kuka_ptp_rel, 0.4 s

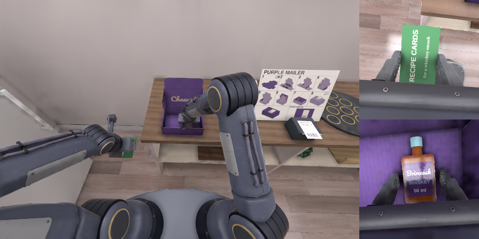R joints -33 57 -20 95 -33 19 51, 554 -51 822, 37 -1 -93, -3 -100 0, 66. L joints -4 -6 0 142 -43 30 35, 326 227 959, 37 0 -93, -1 -100 0, 58. Torso joints 504. Base. Head 0 52. Camera 47 1 1511, 61 0 -79, 0 -100 0

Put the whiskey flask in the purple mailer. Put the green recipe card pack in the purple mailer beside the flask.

R: PTP_REL {A1 -2.39, A2 -10.85, A3 1.73, A4 3.44, A5 1.21, A6 8.10, A7 -2.82}
L: PTP_REL {A1 -0.08, A2 0.29, A3 0.21, A4 -0.16, A5 -0.17, A6 0.03, A7 0.45}
L: GRIP(54.6)
